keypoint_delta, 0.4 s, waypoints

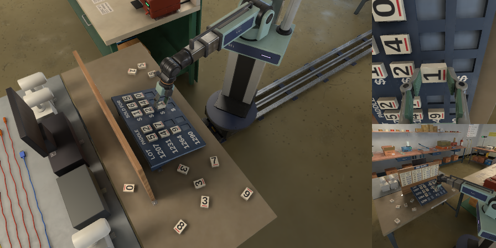R -133 1007 750, -26 95 -16, 81 31 50, 46. Base. Camera 1100, 0 85 53, 100 0 0

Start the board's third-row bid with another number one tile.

R496511500509502501492496492 B500500500
